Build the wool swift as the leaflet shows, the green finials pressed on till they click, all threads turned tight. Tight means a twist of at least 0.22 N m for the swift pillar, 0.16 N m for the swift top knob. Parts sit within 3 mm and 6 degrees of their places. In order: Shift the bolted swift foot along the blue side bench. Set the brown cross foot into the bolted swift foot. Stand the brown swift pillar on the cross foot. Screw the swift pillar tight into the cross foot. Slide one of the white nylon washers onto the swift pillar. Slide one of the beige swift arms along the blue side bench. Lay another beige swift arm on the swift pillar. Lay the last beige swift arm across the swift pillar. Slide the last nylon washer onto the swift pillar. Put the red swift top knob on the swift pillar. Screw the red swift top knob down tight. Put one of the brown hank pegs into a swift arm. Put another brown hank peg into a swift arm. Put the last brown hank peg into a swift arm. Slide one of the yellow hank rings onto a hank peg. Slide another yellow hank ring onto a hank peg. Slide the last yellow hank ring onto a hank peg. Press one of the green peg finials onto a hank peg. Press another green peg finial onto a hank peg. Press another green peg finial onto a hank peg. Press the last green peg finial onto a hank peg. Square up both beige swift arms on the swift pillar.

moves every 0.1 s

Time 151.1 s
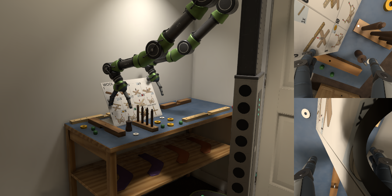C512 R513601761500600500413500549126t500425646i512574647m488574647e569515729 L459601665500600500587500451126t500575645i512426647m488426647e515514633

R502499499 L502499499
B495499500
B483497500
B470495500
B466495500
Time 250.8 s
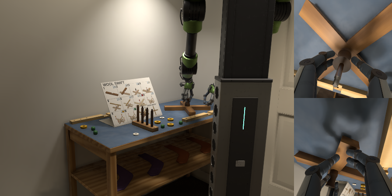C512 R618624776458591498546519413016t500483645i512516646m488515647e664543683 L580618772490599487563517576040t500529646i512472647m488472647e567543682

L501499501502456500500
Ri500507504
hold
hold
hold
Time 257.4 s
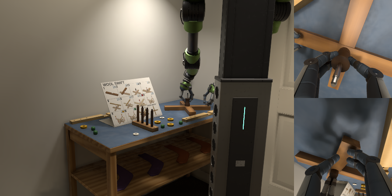C512 R618623776459591499546519413017t500483645i512518648m488515647e664543683 L579618772515599504404515475021t500519644i512481646m488480646e573535692

Ri500504501 L501497500500510500500
L501497500500515500500
Ri500503501 L501497500500519500500
L500497500501517500500
Ri500502500
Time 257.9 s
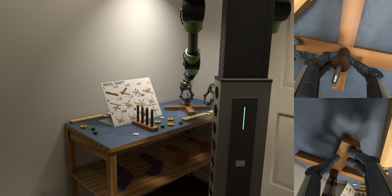C512 R618623776459591498546519413017t500483645i512519648m488515647e664543682 L580618772515599501402515491021t500519644i512481646m488481646e573536691

Ri500501500
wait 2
Ri500500501
Ri500499500
hold
Ri500499500 L500496499
Ri500499500
Ri500499500
Ri500499500
Ri500499500
Ri500499500
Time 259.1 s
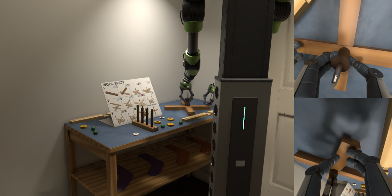C512 R618623776459591498546519413016t500483645i512517647m488515647e664543682 L580618773515599501401515496021t500519644i512481646m488481646e573537690

Lt500471486m500527487
Ri500499500 L500496498500503500500
L500496499500510500500
L500497499500515500500
L500497499500514499500
hold
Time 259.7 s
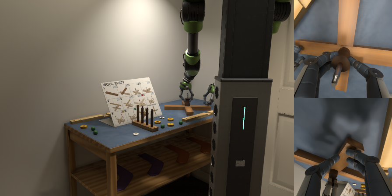C512 R618623776459591498546519413015t500483645i512515647m488515647e664543682 L580618773515599499401515505021t500519644i512481646m488481646e573538689

hold
Ri500501500
hold
hold
L500496499500506500500
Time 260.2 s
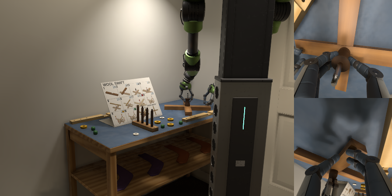C512 R618624776459591498546519413015t500483645i512515646m488515647e664543682 L580618773515599499402516510021t500519644i512481646m488481646e573538689

L500496499500511500500
L500496499501516500500
L500496499501517500500
hold
L500497499500507500500
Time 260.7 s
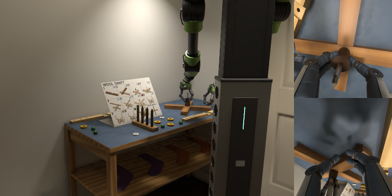C512 R618624776458591498546519413015t500483645i512516646m488515647e664543682 L580618773515599496405515527021t500519644i512481646m488481646e572540687

L500497499
hold
hold
hold
R501500498 L500496499500499499500t500485495i500513496m500514495
R501501498 L500496498500496499500t500499500i500501500m500501500
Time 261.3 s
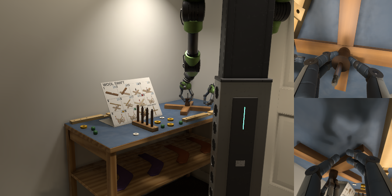C512 R618624776458591498546519413015t500483645i512516646m488515647e664543682 L580618773515599496405515529022t500519644i512481646m488480646e572540687

L500496498500488500500t500501500i500499500m500499500
L500496498500478500500t500502500i500497500m500498500
L500497497500466500500t500503499i500497499m500497499
L500499497500455500500t500505500i500494500m500495500
L500500497500448500500t500506500i500494500m500495500
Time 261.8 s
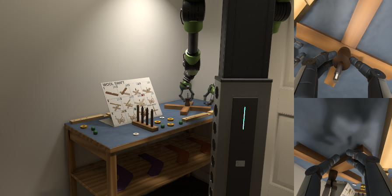C512 R619624776458591498546519413015t500483645i512516646m488515647e664543683 L580617772516599502402516491033t500525645i512476646m488475646e573537690

L500500496500445500500
L500499497500448500500
L500499496499454501500
L500498497499468501500m500499500
hold
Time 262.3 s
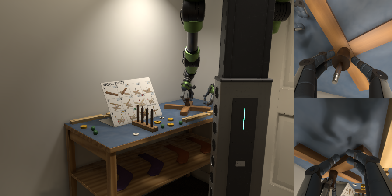C512 R619624776458591498546519413015t500483645i512516646m488515647e664543683 L580617772511599510425515436039t500529645i512472646m488473646e573532696

L499499498500492500500
hold
L500499499
hold
Lt500497500i500503500m500504500
L500499499500502500500t500489500i500511500m500511500
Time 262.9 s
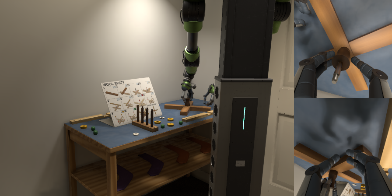C512 R619624776458591498546519413015t500483645i512516646m488515647e664543683 L580617772511599511427515433039t500528645i512473646m488473646e573532696

L500499499500503500500m500511500
L500499499500504500500t500495500i500504500m500503500
L500499498500505500500t500494497i500505498m500506498
L500500498500505500500t500481491i500515494m500515494
L499500498500505500500t500470484i500524489m500524489
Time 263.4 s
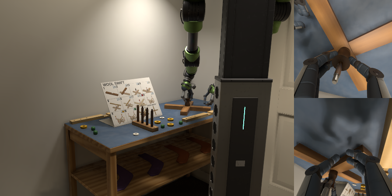C512 R619624776458591498546519413015t500483645i512516646m488515647e664543683 L580618772511599510424515437023t500520644i512480646m488480646e573532696

L499500498500505500500m500524489
L500500499500505500500t500471485i500525490m500526489
L500500499500505500500
L500501499500505500500t500472486
L500501499500507500500
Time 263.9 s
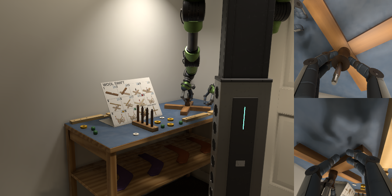C512 R619624776458591498546519413015t500483645i512516646m488515647e664543683 L580618772512599509420515441021t500519643i512480646m488481646e573532696

L500501499500509500500
L500501499500510500500
L499501499500511500500
L500502499501512500500
L500502499501512500500
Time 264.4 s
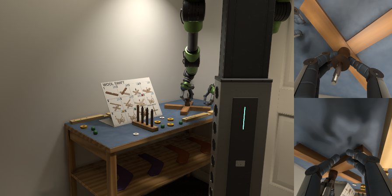C512 R619624776458591498546519413015t500483645i512516646m488515647e664543683 L580618772513599508414515451021t500519643i512480646m488481646e573533695

L500502499500512500500
L500502499500512500500
L500499499500497500500
hold
hold
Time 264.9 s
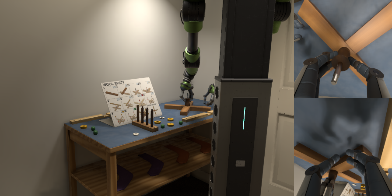C512 R619624776458591498546519413015t500483645i512516646m488515647e664543683 L580618772514599507412516456021t500519643i512480646m488481646e573533695

hold
hold
L500500498500506500500
L500501498500512500500
L499501498500518500500
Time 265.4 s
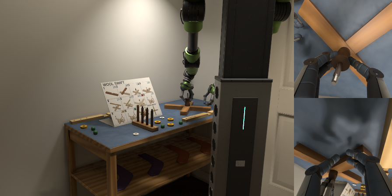C512 R619624776458591498546519413015t500483645i512516646m488515647e664543683 L580618772514599507410515458021t500519643i512480646m488481646e573534694

L499501498500519500500
L499501498500515500500
L500501498
hold
hold
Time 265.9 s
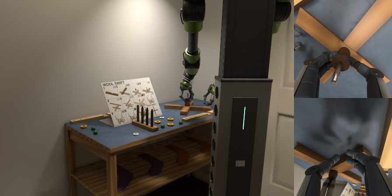C512 R619624776458591498546519413015t500483645i512516646m488515647e664543683 L580618772515599504405516473021t500518643i512480646m488481646e573535693

hold
L500499499500500500500i500526489
hold
hold
hold
R500490499 L500500498t500476489i500522491m500522491
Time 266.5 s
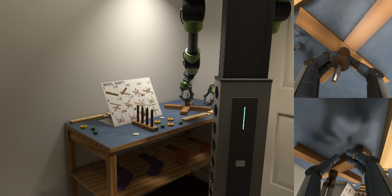C512 R619624776458591498546519413015t500483645i512516646m488515647e664543683 L580618772515599504405516472021t500519643i512480646m488481646e573535693

R500481498 Lt500490496i500510497m500510497
R500475498 L500501498501502500500t500501500i500499500m500499500
R500475498 L500499498501503500500t500502500i500498500m500498500
R500481499 L500488497t500502500i500497500m500497500
L500474498t500503500i500497500m500497500
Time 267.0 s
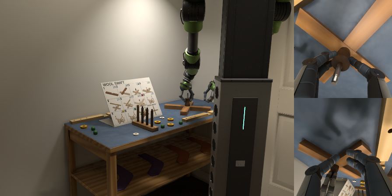C512 R619617776459591498546519413015t500483645i512516646m488515647e665545679 L580618772515599505405516474026t500521643i512478646m488478646e573536692

L500460498t500512501i500490500m500489500
L499454499t500513502i500489501m500487500
L500454499t500512501i500491500
L500461498t500505501i500496500m500496500
L500473498t500501500m500500501
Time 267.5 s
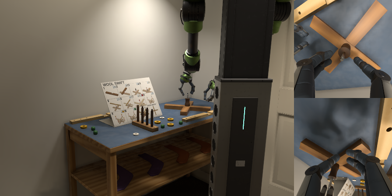C512 R619616776458591498546519413015t500483645i512516646m488515647e665545679 L579602772515599505405516475053t500536645i512466647m488465646e572538688

L500485499m500501500
hold
hold
hold
hold
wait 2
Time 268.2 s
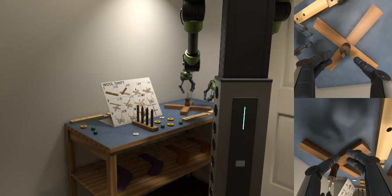C512 R619616776458591498546519413015t500483645i512516646m488515647e665545679 L579598772515599505405516475052t500535645i512466646m488466646e572538688

L500501499
hold
hold
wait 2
Rt500497501i500503501m500503501
Rt500483505i500517505m500517505
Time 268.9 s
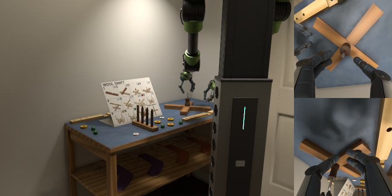C512 R619616776458591498546519413019t500482646i512517647m488517647e665545679 L579599772515599505405516475052t500535645i512466646m488466646e572538688

Rt500465505i500537505m500535504
Rt500453501i500545501m500550500
Rt500458495i500542495m500540496
Rt500473494m500527494
Rm500512496
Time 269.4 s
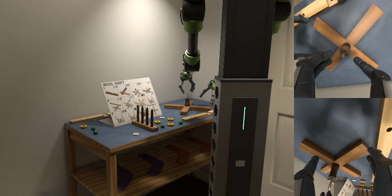C512 R619616776458591498546519413126t500427646i512571647m488570647e665545679 L579599772515599505405516475052t500535645i512466646m488466646e572538688

hold
hold
R501491494502496498500t500509500i500492500m500491500 L487491493504497499500t500509500i500491500m500491500
R503482489505491495500t500512500i500488500m500488500 L473483485508493498500t500511500i500488500m500489500
R504473483507486492500t500512500i500488500m500488500 L456477475512489498500
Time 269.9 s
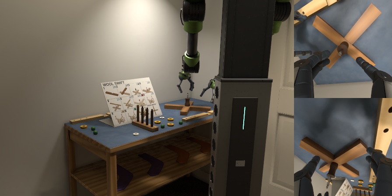C512 R619613775461592499551520416112t500435646i512564647m488563647e665546677 L575596770516598510406518472068t500543645i512458647m488458647e571541685

R505468479509484491500t500511500i500489500m500489500 L446475467514487499500
R506465478509482490500t500511500i500489500m500489500 L442475461515487500500i500498500
R507464477509482489500t500511500i500489500m500489500 L441476457515487500500
R507464478509481489500t500511500i500489500m500489500 L443475454514487501500
R507463478510481489500t500511497i500489496m500489496 L445475452514487501500
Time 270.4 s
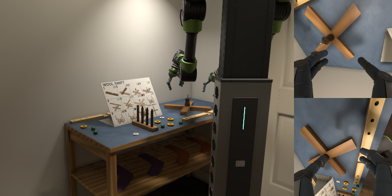C512 R622600766475597503572521433080t500451646i512548647m488547647e666550669 L552587756513594532412526460074t500546645i512455647m488455646e562551664

R508464477510481489500t500511492i500488491m500488491 L448473450513486502500
R508463477510482489500t500512486i500487485m500487485 L450472449513486502500
R508463476509482489500t500509491i500494494m500494494 L452471448512486503500
R507463476509482489500t500509498i500496499m500496499 L455471449512487503500
R507464477509482489500t500502496i500498496m500498496 L462474455510489503500
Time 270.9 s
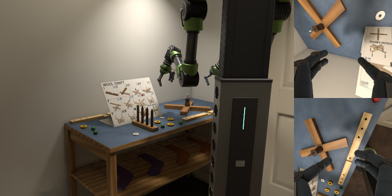C512 R625586758488599511588516456050t500467635i512534636m488534636e666552662 L533576738504587549420532450074t500546645i512455647m488455646e561556643

R507466478509483489500t500504498i500496498m500497498 L470479464508491503500
R507470481508485490500t500513494i500490497m500490497 L481486476505494502500
R505476484506488492500t500500497i500500497m500500497
R503484490504492495500t500503497i500496496m500496496
Rt500494499i500504498m500504498
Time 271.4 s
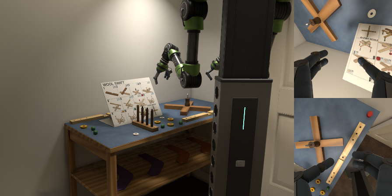C512 R627576752496598519596509473039t500472629i512527630m488528630e666553658 L526571730499584554422534447074t500546645i512455647m488455646e562556635

R501496497500498499500t500496500
R501498498
hold
hold
hold
B497503504
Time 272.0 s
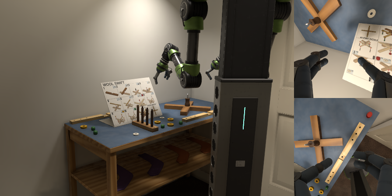C512 R627575751497598519596508474046t500468629i512531630m488531630e666553658 L526571730499584554422533447074t500546645i512455647m488455646e562556635

B490513517
B480526533
B471536545
B468539549
B472535544
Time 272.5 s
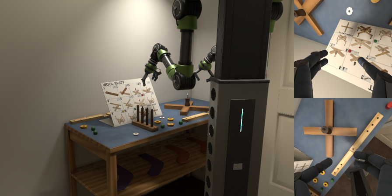C512 R597575740494598518599508486046t500468629i512531630m488531630e648553652 L499571707492584553429533437074t500546645i512455647m488455646e547556616

B480524532
B491511516
B495509512
B490519521
B482533536
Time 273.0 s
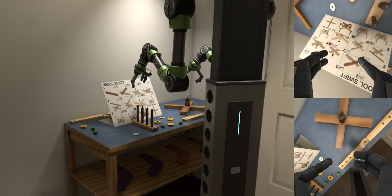C512 R581575732492598517599509493046t500468629i512531630m488531630e634553648 L486571692488584553434533432074t500546645i512455647m488455646e537556603

B477542546
B476543546
B479536538
B488522523
hold
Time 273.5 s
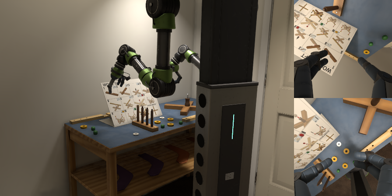C512 R539574709492598518599507509046t500468629i512531630m488531630e611553638 L451572654482584552446535424074t500546645i512455647m488455646e521556580

hold
hold
hold
hold
hold
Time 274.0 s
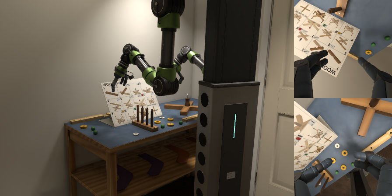C512 R543576713490598516599509508046t500468629i512531630m488531630e611553639 L456571659480584550445533423074t500546645i512455647m488455646e521556581

hold
hold
hold
hold
hold
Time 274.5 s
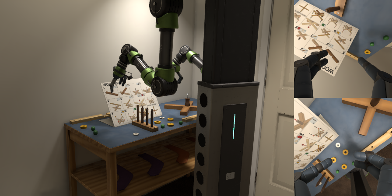C512 R542575712490598516599508508046t500468629i512531630m488531630e611553638 L455571658481584550445533423074t500546645i512455647m488455646e521556581

hold
hold
hold
R501501499 L501500499
R501505500e499505501 L501505500e499505501
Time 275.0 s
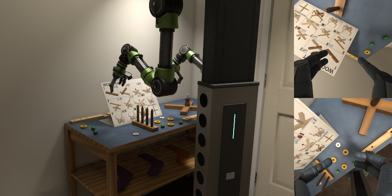C512 R542575712490598516599508508046t500468629i512531630m488531630e611553638 L454571658481584551445534423074t500546645i512455647m488455646e521556580

R501511500e499512501 L501511500e499512501
R501519500e499520501 L501519500e499520501
R501526499e500525500 L501526499e500525500
R501532499e501528499 L501532499e501528499
R501533499e501529499 L501533499e501529499
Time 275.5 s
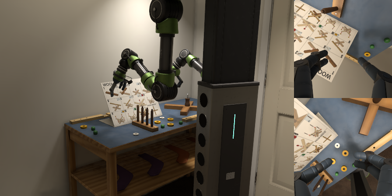C512 R542583712490598516599508508046t500468629i512531630m488531630e611560638 L455579658481584550445533423074t500546645i512455647m488455646e521563580

R501532499e500529500 L501532499e500529499
R501530499e500529500 L501529499e500529500
R501529499e500529500 L501529499e500529501
R501529499e500529501 L501528499e499529501
R501528499e499529501 L501528499e499529501
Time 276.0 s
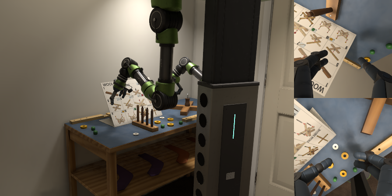C512 R542595712490598516599508508046t500468629i512531630m488531630e611571638 L455591658481584550445533423074t500546645i512455647m488455646e522575580

R501528499e499529501 L501528499e499529501
R501528499e499529501 L500528499e499529501
R500528500e499529501 L500528500e499529501
R500527500e499529501 L500527500e499529501
R500527500e499529501 L501527500e499529501
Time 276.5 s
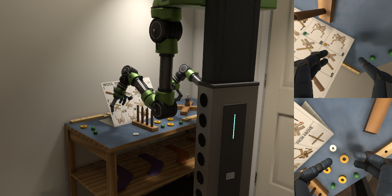C512 R542607712490598516599508508046t500468629i512531630m488531630e611583638 L455603658481584551445533423074t500546645i512455647m488455646e521586580

R501526499e499529501 L501526499e499529501
R501522499e499529502 L501522499e498529503
R501516499e499522502 L501516499e498523503
hold
hold
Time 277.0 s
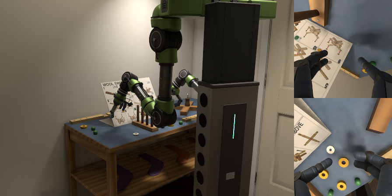C512 R542615712490598516599508508046t500468629i512531630m488531630e611593638 L455611658481584550445533423074t500546645i512455647m488455646e521596581

hold
hold
R489508499497498498500
R476516499494496496500
R464526500491494494500
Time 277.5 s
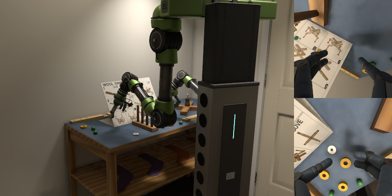C512 R538618712492599513599506510046t500468629i512531630m488531630e609592640 L455611658481584551445533423074t500546645i512455647m488455646e521596581

R459531500490493493500
R465532499490493493500
R474528498491494494500
R486519498
hold
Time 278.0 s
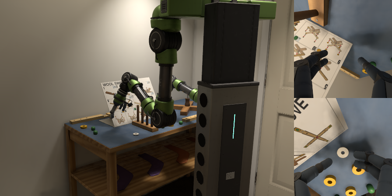C512 R527628712500600501598500517046t500468629i512531630m488531630e599587649 L455611658481584550445533423074t500546645i512455647m488455646e521596581

hold
R500501499
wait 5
R501500500
hold
hold
hold
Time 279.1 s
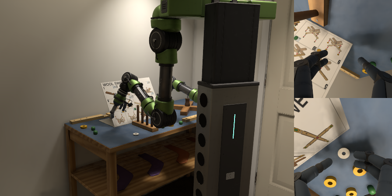C512 R526629712500600500598500518046t500468629i512531630m488531630e599587650 L455611658481584551445533423074t500546645i512455647m488455646e521596581

R502510500
R502519500
R502523500
R502519500
R502512500
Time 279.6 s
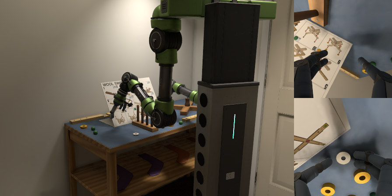C512 R527635712500600500598500518046t500468629i512531630m488531630e599587649 L455611658481584550445533423074t500546645i512455647m488455646e521596581

hold
R501502499
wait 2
Rt500505500i500495500m500495500
hold
Rt500505500i500495500m500495500
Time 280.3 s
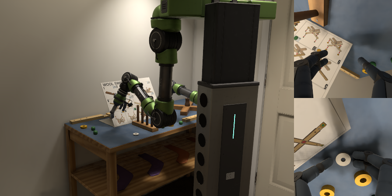C512 R527637712500600500598500518040t500471629i512528630m488528630e599587649 L455611658481584551445533423074t500546645i512455647m488455646e521596581

Rt500505500i500495500m500495500
Rt500505500i500495500m500495500
Rt500505500i500495500m500495500
Rt500505500i500495500m500495500
Rt500505500i500495500m500495500
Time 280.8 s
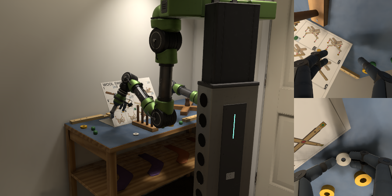C512 R527637712500600500598500518026t500478629i512521631m488521631e599587649 L455611658481584551445533423074t500546645i512455647m488455646e521596581

Rt500499500i500498500m500495500
Rt500501499m500499499
Rt500503498i500498498m500498498
Rt500505498m500499499
R500501500i500498499
Rm500498499
Ri500497499m500497499
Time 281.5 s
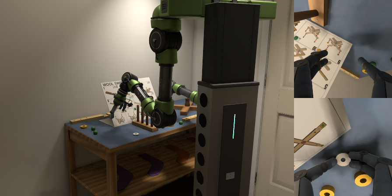C512 R527637712500600500598500518025t500479629i512520630m488520630e599587649 L455611658481584551445533423074t500546645i512455647m488455646e521596581

R501500499t500504499i500496499m500496499
Rt500505498m500496498
hold
R501501499
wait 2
R501496499 L495498495506490497500
R502490500 L489497490511480494500
R504478503500501500500t500503500i500496498 L482495486518469491500
R507466507500502500500t500504499i500496498m500496499 L477495484521462489500
